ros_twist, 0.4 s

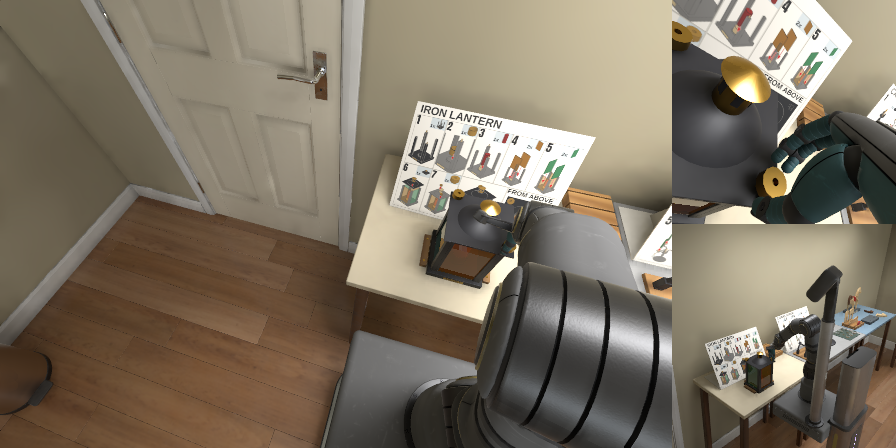R 414 -79 201, 0 0 -100, 86 -51 0, 33, tips 13 16 105, 20 62 105, 5 62 105. Base. Head 16 56. Camera 7 178 748, 54 15 -83, 28 -96 0

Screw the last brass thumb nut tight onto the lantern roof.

twist: {linear: {x: -0.003, y: 0.001, z: -0.005}, angular: {x: 0.01, y: 0.01, z: 1.05}}
gripper: {position: 0.033}
thumb: {thumb_x: 0.000, thumb_y: 0.000, thumb_z: 0.000}
index: {index_x: 0.000, index_y: 0.000, index_z: 0.000}
middle: {middle_x: 0.000, middle_y: 0.000, middle_z: 0.000}
cmd_vel: {linear: {x: 0.000, y: 0.000}, angular: {z: 0.000}}
head: {pan: 0.00, tilt: 0.00}
